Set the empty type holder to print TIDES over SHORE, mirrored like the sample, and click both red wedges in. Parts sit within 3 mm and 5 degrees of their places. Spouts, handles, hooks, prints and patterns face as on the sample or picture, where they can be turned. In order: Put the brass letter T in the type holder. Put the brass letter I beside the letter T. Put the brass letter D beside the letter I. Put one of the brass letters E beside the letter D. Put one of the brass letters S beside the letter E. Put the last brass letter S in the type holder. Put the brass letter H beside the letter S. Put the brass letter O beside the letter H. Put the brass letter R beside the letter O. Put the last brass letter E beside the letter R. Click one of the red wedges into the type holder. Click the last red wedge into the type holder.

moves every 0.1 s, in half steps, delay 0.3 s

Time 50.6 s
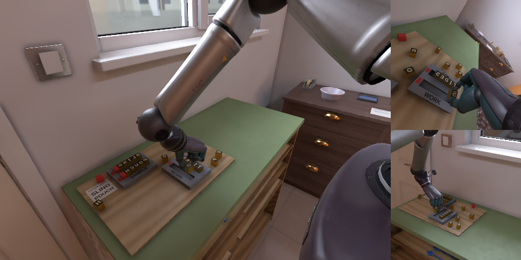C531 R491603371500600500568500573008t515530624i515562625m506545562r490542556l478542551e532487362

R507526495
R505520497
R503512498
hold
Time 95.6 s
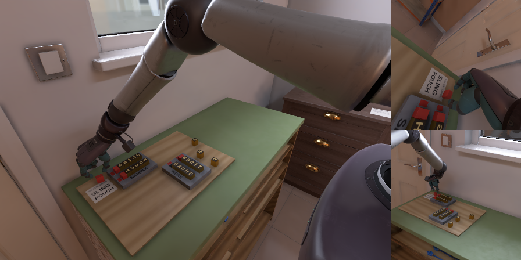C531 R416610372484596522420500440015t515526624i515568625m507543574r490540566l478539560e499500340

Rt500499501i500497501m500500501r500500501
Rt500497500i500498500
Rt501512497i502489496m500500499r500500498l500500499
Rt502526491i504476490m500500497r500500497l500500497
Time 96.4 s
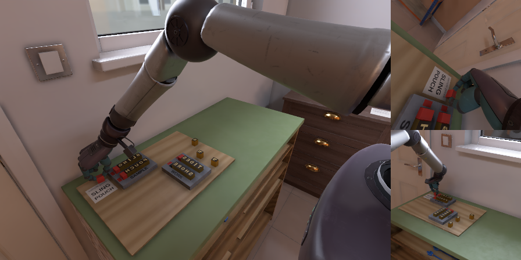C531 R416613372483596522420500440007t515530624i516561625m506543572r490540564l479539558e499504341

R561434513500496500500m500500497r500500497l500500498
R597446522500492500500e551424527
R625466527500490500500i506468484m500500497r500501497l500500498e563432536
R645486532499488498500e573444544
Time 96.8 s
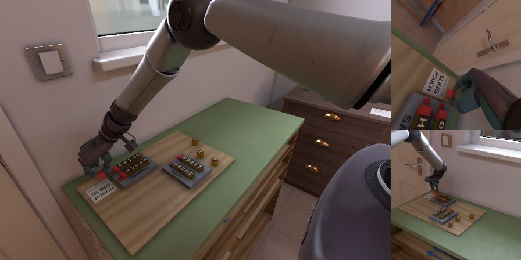C531 R421606373483596522420500440006t515531624i516561625m506544568r490540560l479540554e502495342

R656494533499486498500m500500497e578454548
R662498534497486500500r499501499l500501499e581462548
R662498534498486501500e580468544
R651500532500486500500m500501499r500501499l500501499
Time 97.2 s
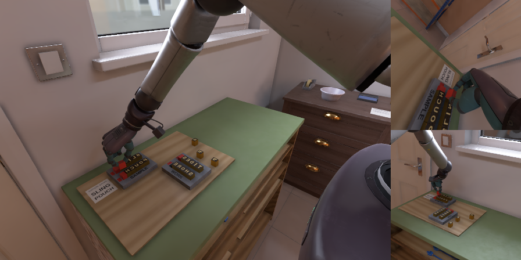C531 R438602377482596522423500436006t515531624i516561625m507544566r490541558l479540552e510487346

R633500528499488498500
R601500521499490498500
R571500513m500501499r500501499l500501499
R539500507
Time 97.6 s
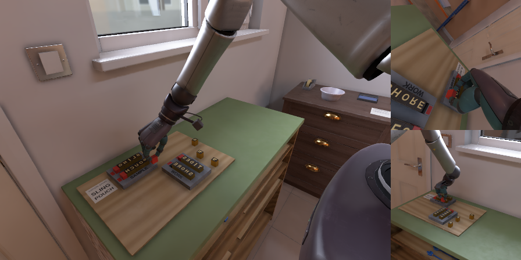C531 R466602383480596520429500429007t515531624i516561625m507544563r490542557l478541551e526480355

R518500502
R507504500
R503506500
R502508499
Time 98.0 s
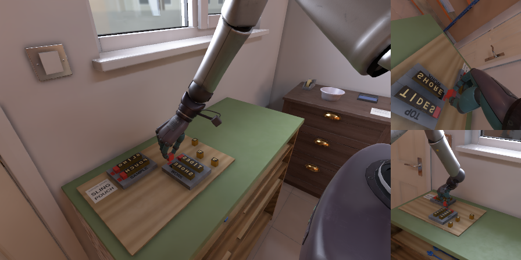C531 R475602385480596519431500427007t515531624i516561625m507545563r490543556l478542550e530479357

R502506499
hold
hold
hold
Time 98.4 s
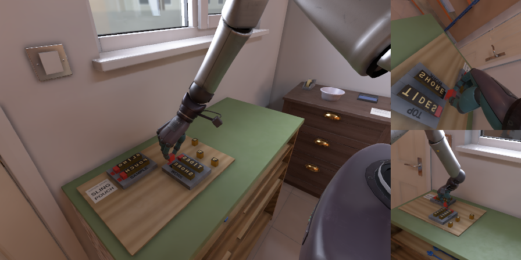C531 R475603385480596519431500427007t515531624i516561625m507545563r490543556l478542550e530479357

R500506500
R500512500
R500518500
R502518499
R505516497
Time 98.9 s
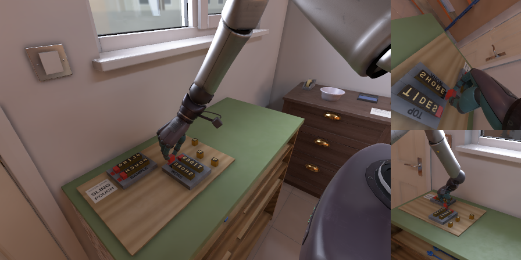C531 R475604385480596519431500427007t515531624i516561625m507545562r490543556l478542550e530480358

R507514495
R505514497
R503518498
R502520499
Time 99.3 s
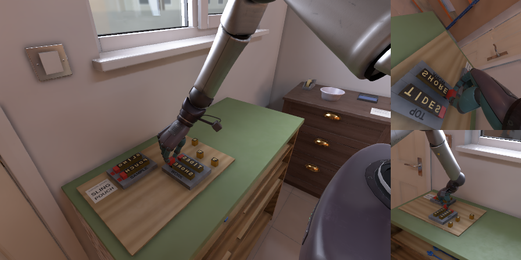C531 R475607385480596519431500428007t515531624i516561625m507545562r490543556l478542550e530482359

R502520499
R502522499
R502530499
R500534500
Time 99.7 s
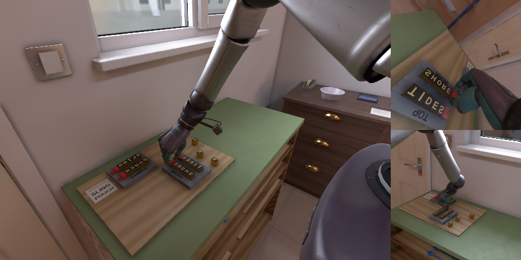C531 R475609385480596519431500427007t515531623i516561625m507545562r490543556l478542550e530484360

R502530499
R502530499
R502528499
R502518499e490512500
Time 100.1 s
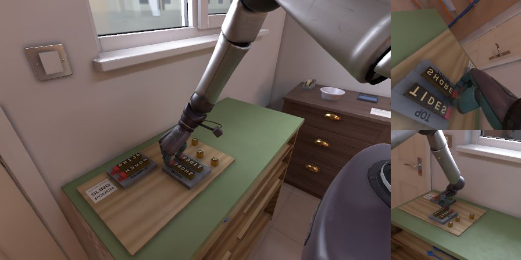C531 R476611385479596519431500428007t514531623i516561624m507545562r490543556l478542550e530486361

R502508499
R500502500
R500498500
R502496499
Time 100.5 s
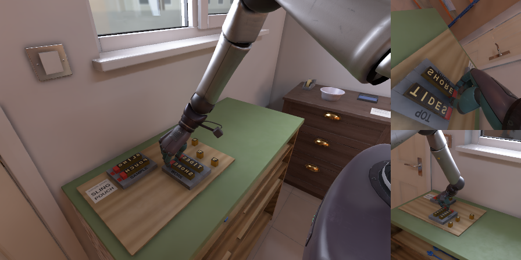C531 R476611385479596519431500428007t514531623i516561624m507545562r490543556l478542550e530486361

R502496499
hold
hold
hold
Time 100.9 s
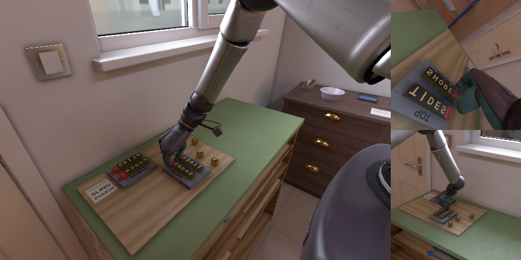C531 R476611385480596519431500428007t515531623i516561624m507545562r490543556l478542550e529486360

Rt502518494i503483494
Rt500499500i500499500
R502500499t500498500i500502500
Rt500496500i500504500
Rt500494500i500507500m500500502r500499502l500499501
R502498499i499507500m500499506r500498506l501498505
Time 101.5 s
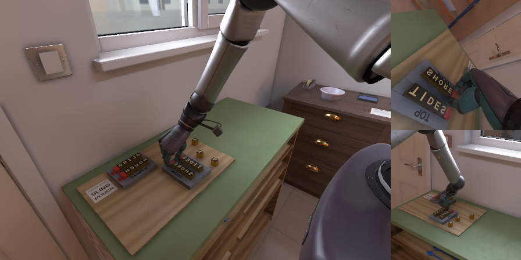C531 R476611385480596519431500427010t515529624i516562625m507545562r490543556l478542550e530485360

R502486499t500497501r500499505l500499504
R502472499t500494501i500507501m500500506r500499503l501498504
R503452498m500500505r500500502l500499504
R507438493i500504500m500499505r500500502l501499504
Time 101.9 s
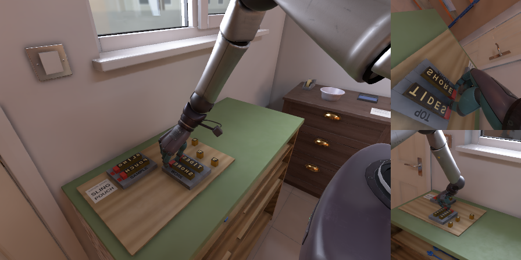C531 R476611385480596519431500428019t515523624i515570625m507544567r490541560l478540554e530485360

R519424479r500500502l500500503
R532420465r500500502e523422464
R548420451r500500502e531416458
R555428443r500500502e535420456
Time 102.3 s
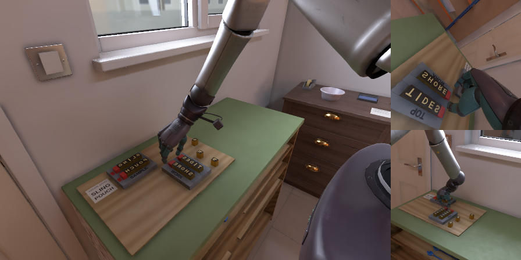C531 R476603385480596519431500427027t515518625i515576625m507544573r490541563l479539558e531480358

R552444446
R540460457
R525478473
hold
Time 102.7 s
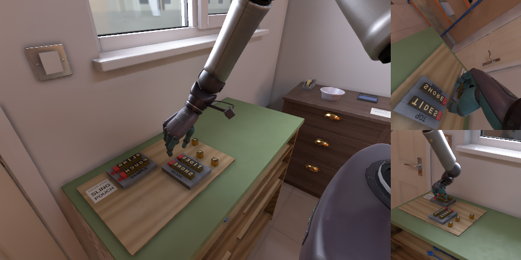C531 R483591377480596519431500428027t515518625i515576625m507543574r490541565l478539559e536467352

hold
R503498498
hold
hold
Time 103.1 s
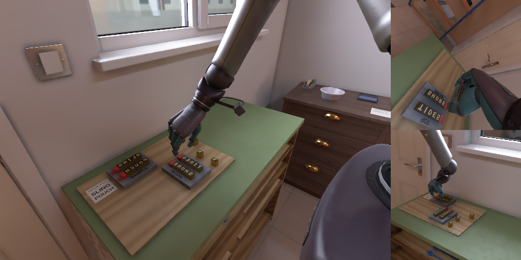C531 R487587373480596519431500427027t515518625i515576625m507543574r490541566l478539559e539461348

hold
hold
hold
hold
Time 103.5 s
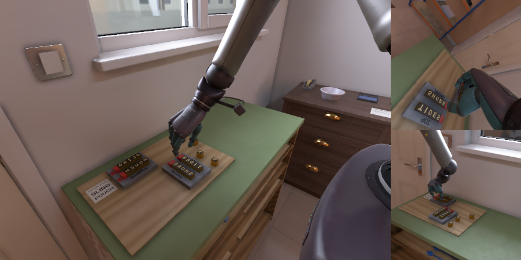C531 R487587373480596519431500427027t515518625i515576625m507543574r490541566l478539559e539461348

hold
hold
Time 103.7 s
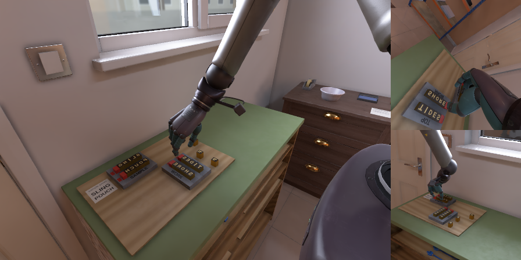C531 R487587373480596519431500427027t515518625i515576625m507543574r490541566l478539559e539461348

hold
hold
hold
hold
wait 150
done
